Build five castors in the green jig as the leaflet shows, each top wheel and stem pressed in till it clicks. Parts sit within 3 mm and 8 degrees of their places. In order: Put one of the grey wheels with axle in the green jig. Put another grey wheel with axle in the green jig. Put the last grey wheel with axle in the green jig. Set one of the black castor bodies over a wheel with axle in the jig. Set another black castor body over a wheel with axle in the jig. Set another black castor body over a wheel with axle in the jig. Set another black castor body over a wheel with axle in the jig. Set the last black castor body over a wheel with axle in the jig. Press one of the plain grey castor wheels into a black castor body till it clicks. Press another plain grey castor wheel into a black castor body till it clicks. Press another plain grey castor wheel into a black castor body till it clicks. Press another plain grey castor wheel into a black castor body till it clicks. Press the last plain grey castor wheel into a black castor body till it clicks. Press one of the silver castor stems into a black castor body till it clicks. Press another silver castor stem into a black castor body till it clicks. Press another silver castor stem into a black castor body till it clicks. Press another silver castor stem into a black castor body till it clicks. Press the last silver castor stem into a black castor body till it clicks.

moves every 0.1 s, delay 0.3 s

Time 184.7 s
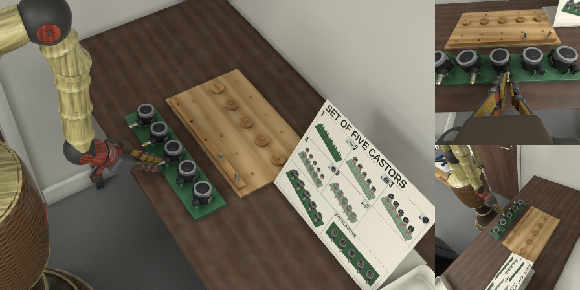C551 R458866531559571537553500415008e416712504

hold
hold
hold
R501498499
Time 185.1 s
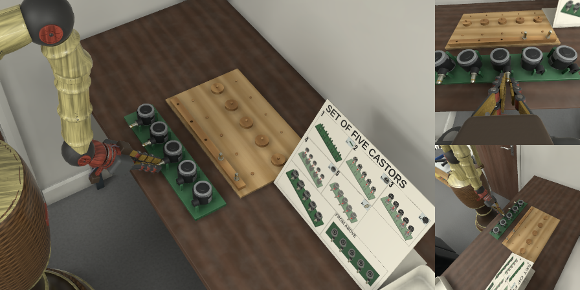C551 R457866530560571538553500415009e416713504

R502498500500500500510
hold
hold
hold
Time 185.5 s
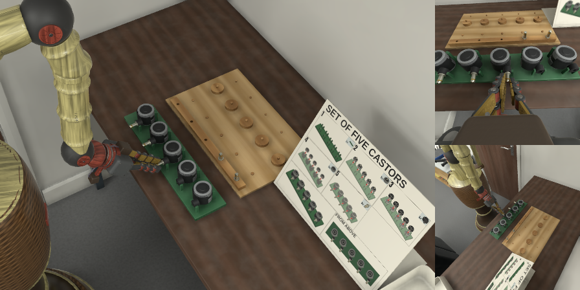C551 R457866530560571538553500415009e416713504

hold
hold
hold
hold
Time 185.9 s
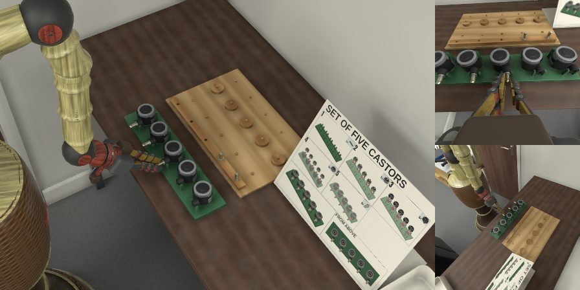C551 R458865530560571538553500415017e416712504

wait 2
R499493499497496498506
R500486499494492496500
R501474499488484492500
R502466500482477488500
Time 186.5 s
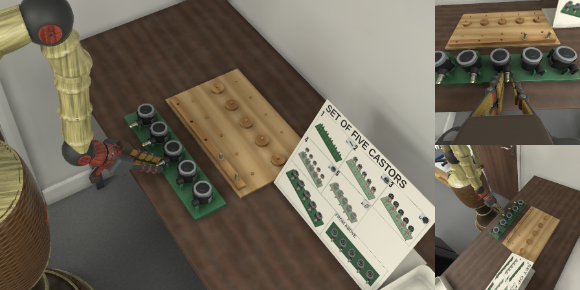C551 R458865530560571538555499416019e416712503

R507466501478472485500
R512474502477470484500
R518482503475467483500
R523487504473465482500
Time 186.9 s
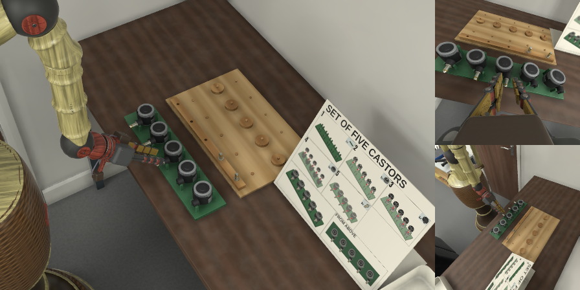C551 R459854531559570539574472438025e408701500

R525492503472464481500
R526494504472463480500
R526495504472463480500
R527496504473463479500
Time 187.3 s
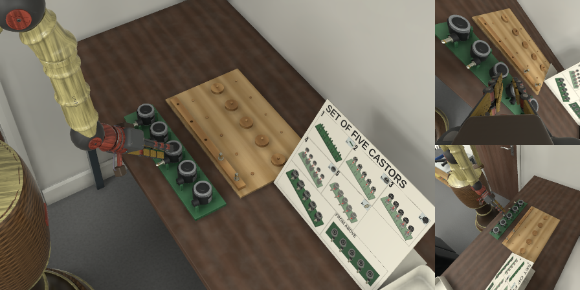C551 R466849532558570541580442485025e406698497

R528498504473464479500
R528501504473464478500
R529501505473464478500
R529502504474464478500
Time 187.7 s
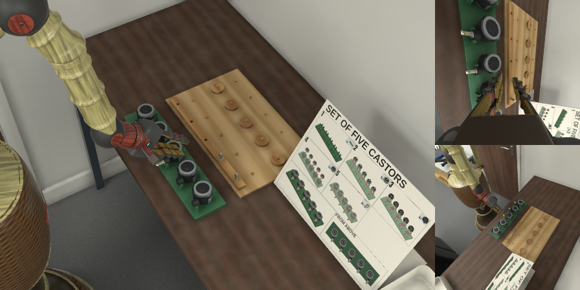C551 R479848534556570544546430554025e408700495

R529502504474464478500
R528502504473464478500
R528502504473463478500
R526503504474465479500
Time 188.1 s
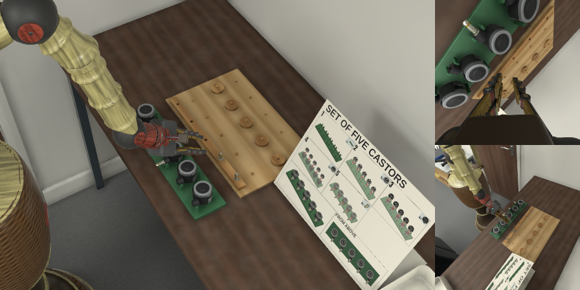C551 R489849537555570546497447585025e411704495

R520508502480472483500
R515510502486481488500
R506513500493490494500
R502511499
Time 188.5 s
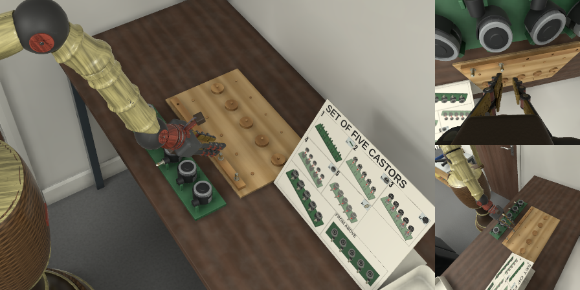C551 R502852539553571547440491580025e416711494

R499506498500500499500
hold
hold
R499499499
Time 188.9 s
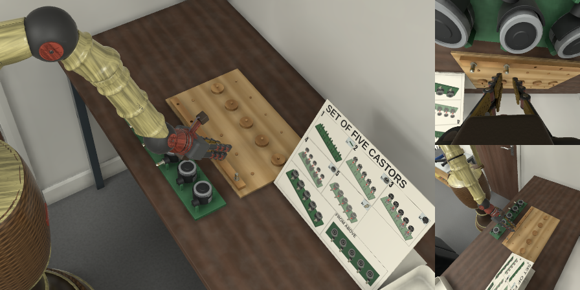C551 R504857539552571547433500574025e419716495

hold
hold
R499504499
R499509499
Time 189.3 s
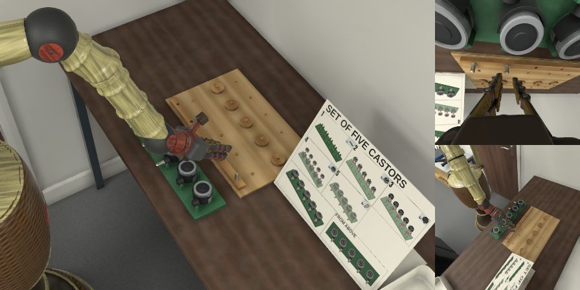C551 R504857539553570547433500574025e419716495

R498512499
R499509500
R499505499
hold
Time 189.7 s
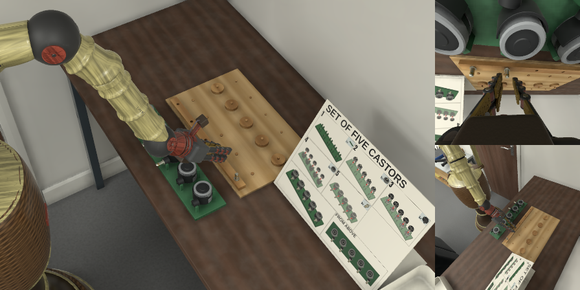C551 R504860539553571547433500574025e420719495

hold
R499498499500500500475
hold
hold
hold
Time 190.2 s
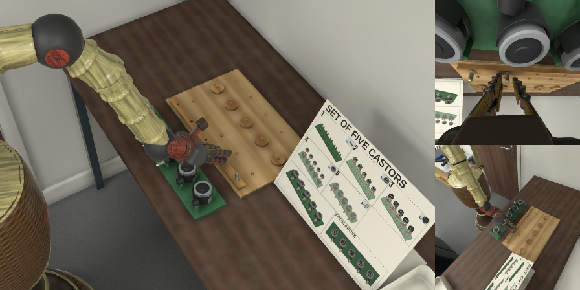C551 R504862539553571547433500574025e421720495

hold
hold
hold
hold
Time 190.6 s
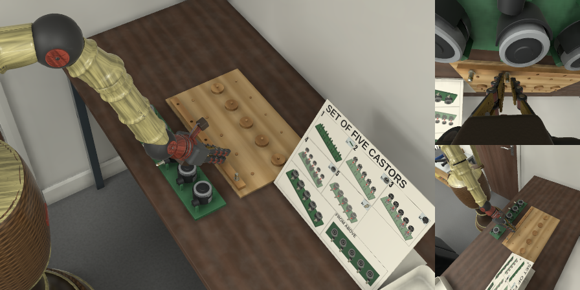C551 R504862539553571547433500574010e421720495

hold
hold
hold
hold
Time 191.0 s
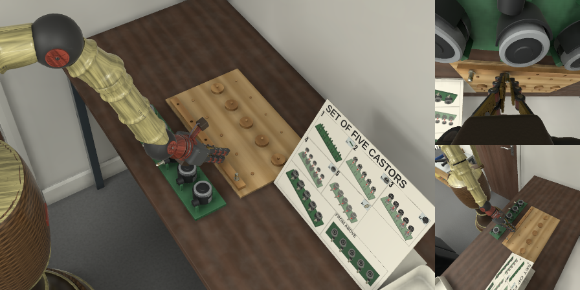C551 R504862539553571547433500574009e421720495

R499492499
R499485499502502501500
R499474499508511507500
R497468497515521513500
R491471493522529518500
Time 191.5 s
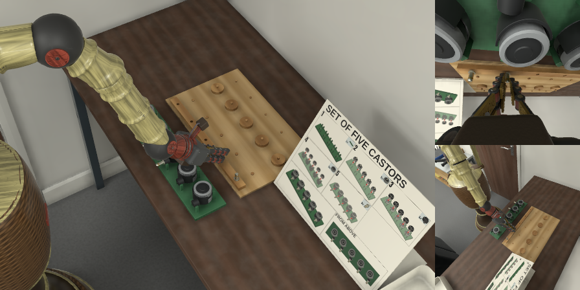C551 R504861539553570547433500575009e420718495

R483481488525534521500
R478490483527537522500
R476493481528538522500
R473496480528537522500
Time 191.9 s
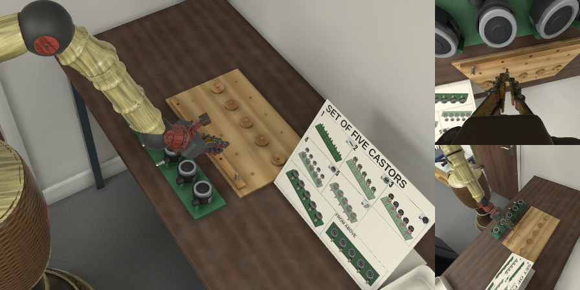C551 R501850538554570547462471588009e416708494

R473495480528537522500
R473495480527537522500
R473497480527537522500
R472499480528537522500
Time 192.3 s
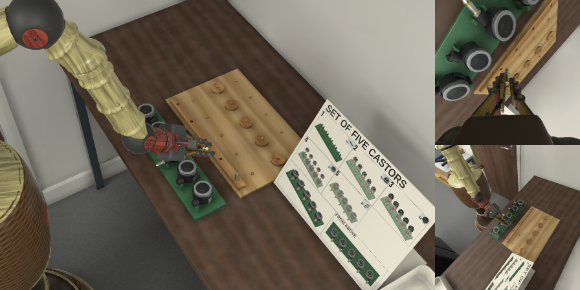C551 R492848530556570545521436574009e413702491

R470501478529538521500
R470502477529538520500
R469504477529537520500
R471508478528537520500
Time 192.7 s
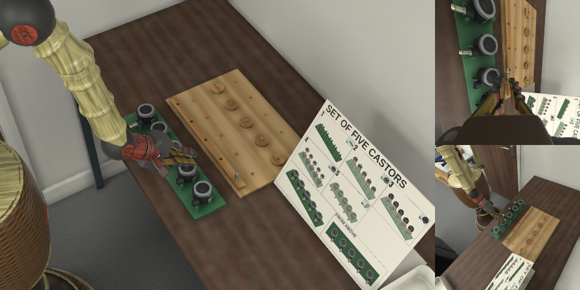C551 R481847522557570542569431522009e411699487

R472513480528536520500
R475523482526534518500
R478531484524531516500
R484533488521527513500
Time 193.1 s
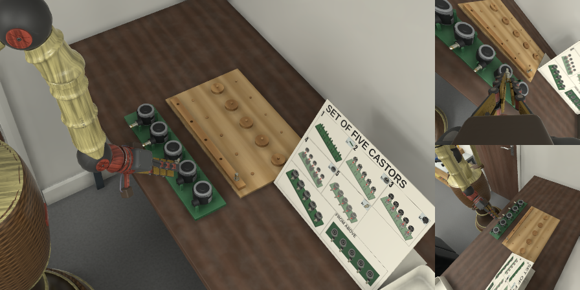C551 R470849514559570540581453465009e412698484

R492527493517522511500
R500515499510513507500
R506505503
R506499504
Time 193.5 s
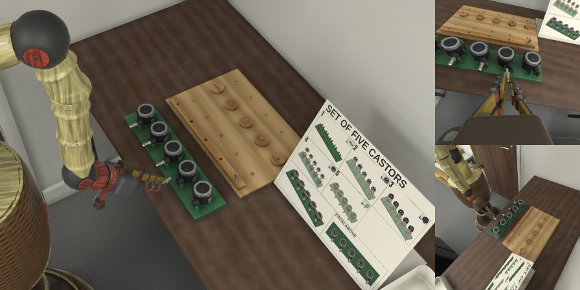C551 R461862508560570538559493420009e422711481

hold
R501498501
R500499500
hold
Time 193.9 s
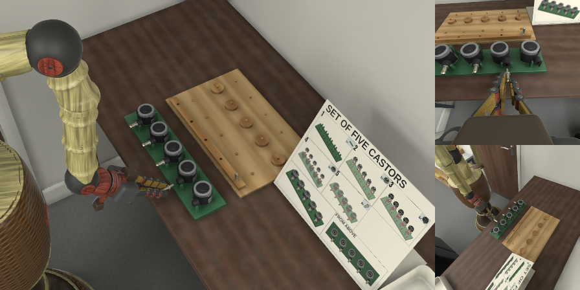C551 R463865509560571538553500415009e424712482

hold
hold
R501497501500501499500
R503497503
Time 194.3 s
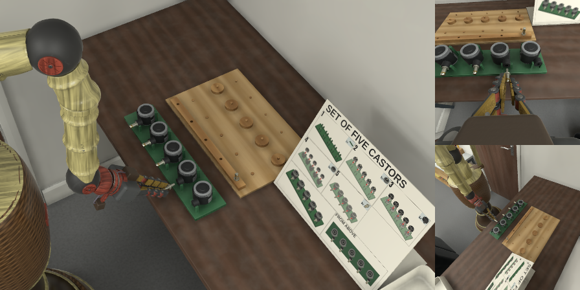C551 R463865509560571538553500415009e424713482

R504497504
R505498503
R504499502
R503500501
R504499502
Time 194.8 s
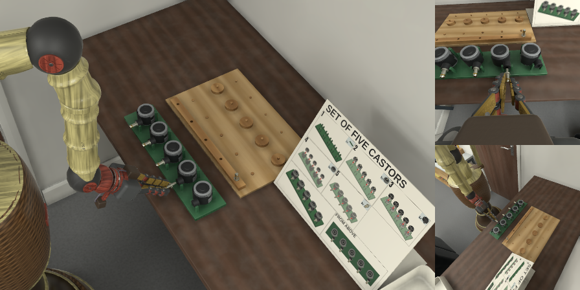C551 R465865510561570537553500415009e424712484

R507498504
R511498507
R513498508
R510497507
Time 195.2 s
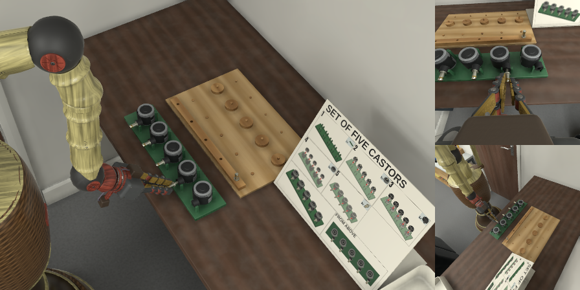C551 R467865511561570537552500415009e424713485

hold
R506497504
hold
hold
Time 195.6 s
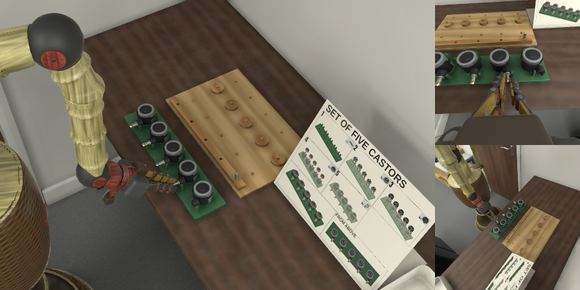C551 R469865513560571537552500415009e424712486

R503498502
R501498500
R498498499
R496498498
hold
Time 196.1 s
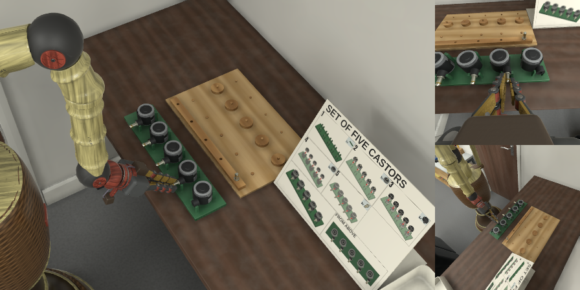C551 R469865513560571537552500415009e424712487

hold
hold
hold
R499498499
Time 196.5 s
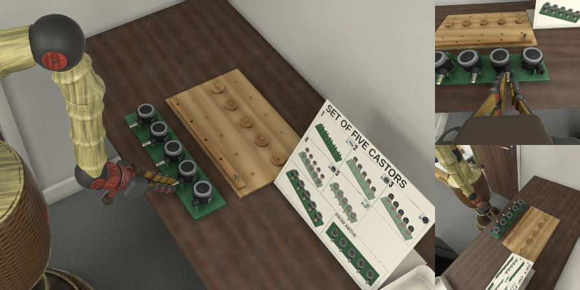C551 R469865512560570537553500415009e424713486

hold
R501498500
R501498501500500500510
hold
hold
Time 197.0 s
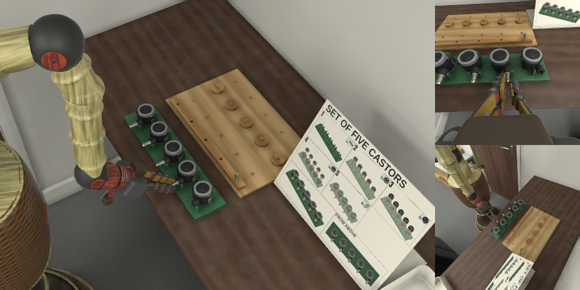C551 R468865512560570537553500415009e424713486

hold
hold
hold
hold
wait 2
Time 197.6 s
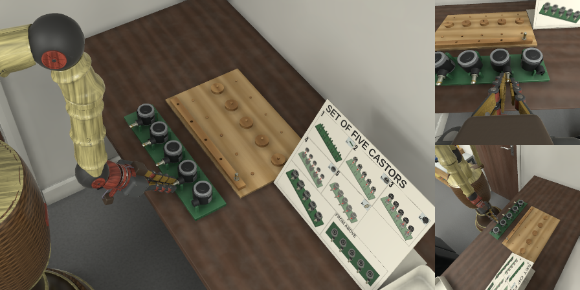C551 R469865513560571537553500415009e424712486

hold
R500499499
hold
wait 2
R499493499497497498506
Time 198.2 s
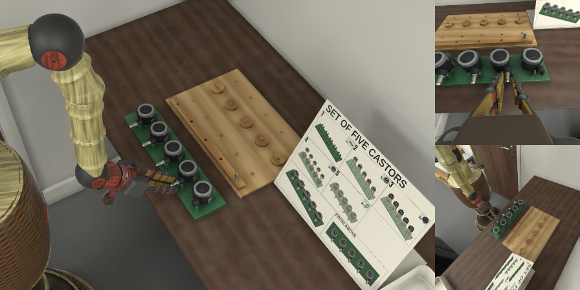C551 R469865513560571537553500415019e424712486

R499486500493492495500
R500474500487484492500
R502466500482478489500
R508466500478473486500
R512474502476470485500e487480498
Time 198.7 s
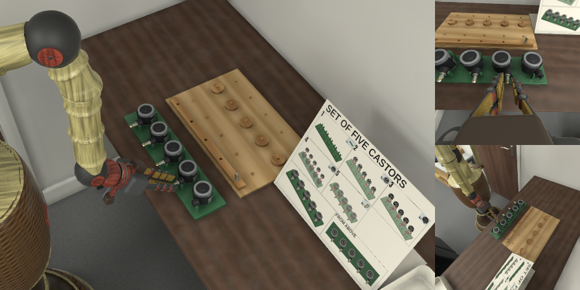C551 R469861513560570537561489422019e421708486

R519482503474468483500
R523487504472466482500
R525492504471465481500
R526493504471464481500
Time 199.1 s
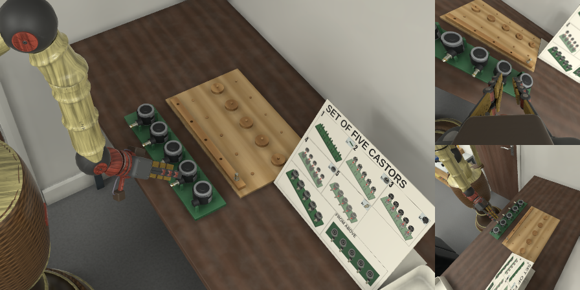C551 R472851513560570538579458454025e414700485

R527495504471464481500
R528497504471464481500
R528499505471464480500
R529500505472464480500
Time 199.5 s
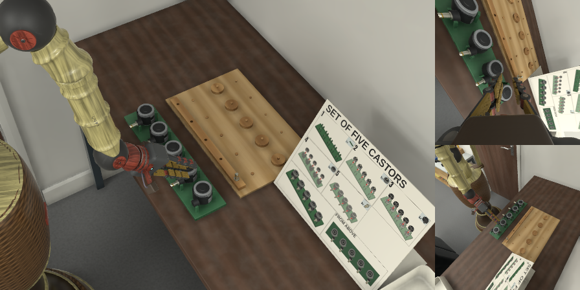C551 R485848516559570540567430524025e413699485

R528501505472465480500
R529501504472465480500
R528502505471464480500
R529503504471464480500
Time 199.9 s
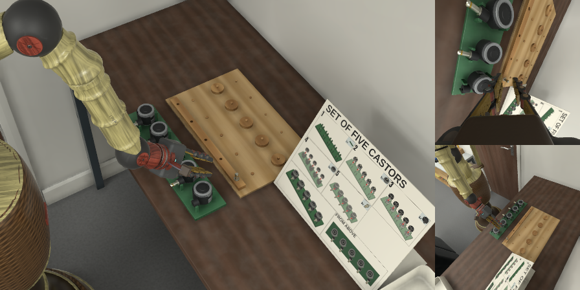C551 R497848518558570541522438575025e416704485

R528503504472464479500
R526504504474466480500
R519508503480474485500
R512512502487484491500
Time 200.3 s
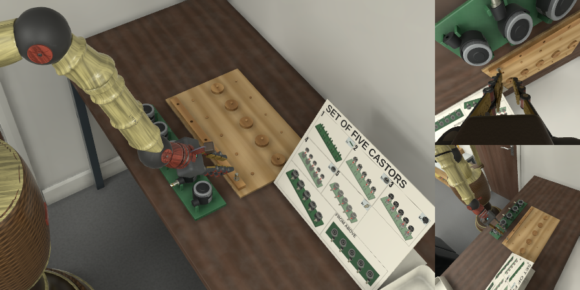C551 R509850520557570542465474590025e419710485

R505513500494493496500
R502510500
R499506499
hold
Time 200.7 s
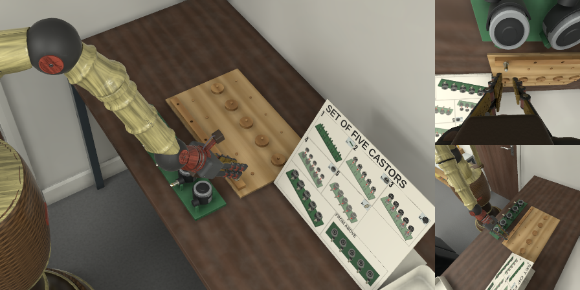C551 R515855521556571543440499580025e423716486

hold
hold
hold
R499504500500500499500
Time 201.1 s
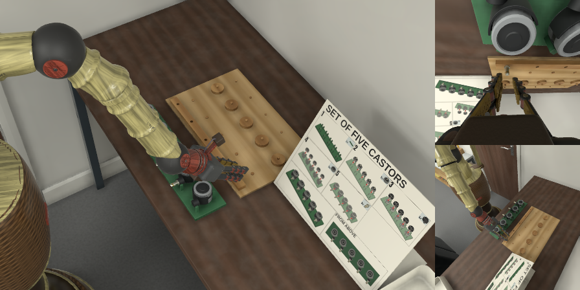C551 R515857521556571543440499580025e423718486

R499509500499500499500
R498511500
R499508500
hold
R499501499
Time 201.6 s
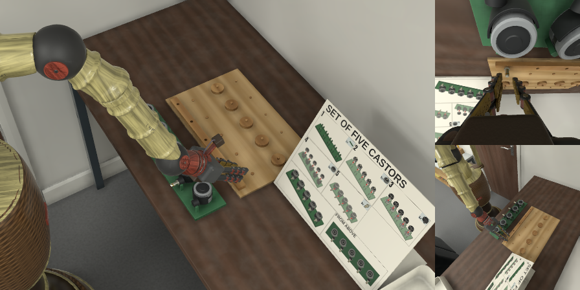C551 R515860521557571542440501580025e424721486

hold
R499499499500500500475
hold
hold
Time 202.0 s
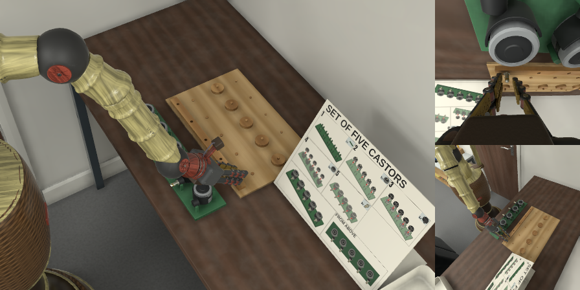C551 R515862521557571542440501580025e424722486

hold
hold
hold
hold
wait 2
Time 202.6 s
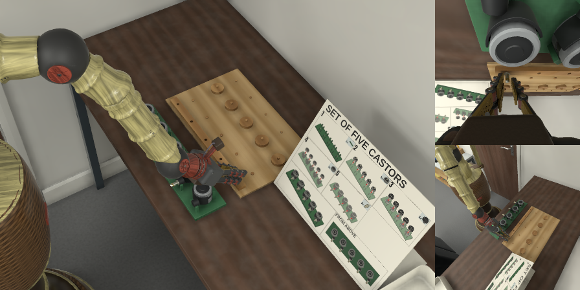C551 R515862521557571542440501580010e424722486

hold
hold
hold
R499492500
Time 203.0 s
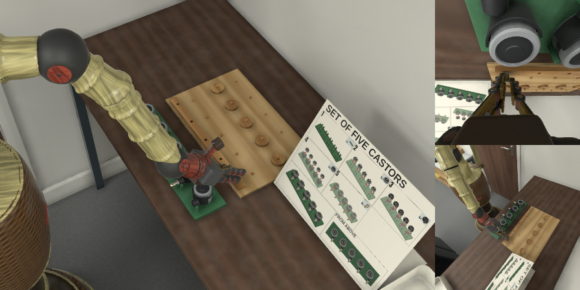C551 R515862521557571542440501580009e424722486

R499485499502502501500
R499474499508511505500
R497468498516521511500
R491471494523529516500
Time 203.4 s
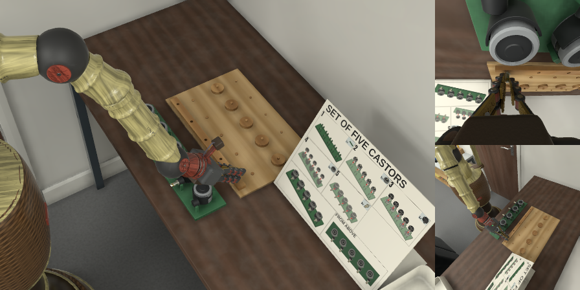C551 R515860521557571542441500580009e424720486

R484480488527533519500
R477490483529535520500
R474494481530536520500
R473495481530536520500
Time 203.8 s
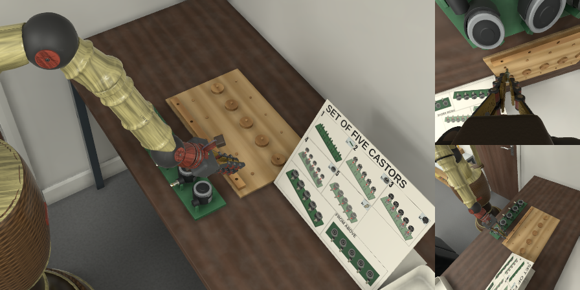C551 R512849519558570541476467591009e420710485

R473495480529536520500
R473496480529536520500
R472497480529537520500
R471499480530536520500
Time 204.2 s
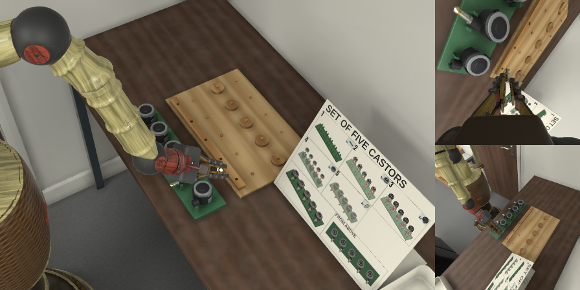C551 R501848511559570541532434567009e418704481

R470501479530536520500
R469503477530536519500
R469505477530536519500
R470508479529536519500
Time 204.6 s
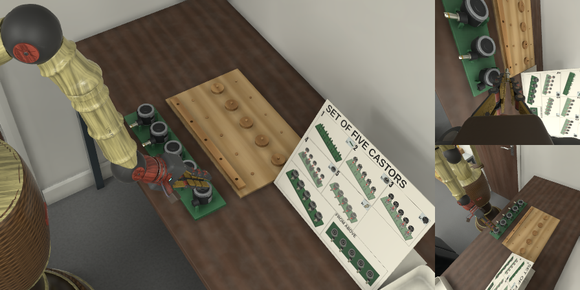C551 R490847503560570539573432510009e417700476

R472513480528535519500
R475522482527533517500
R478531485525530515500
R484533489521525513500
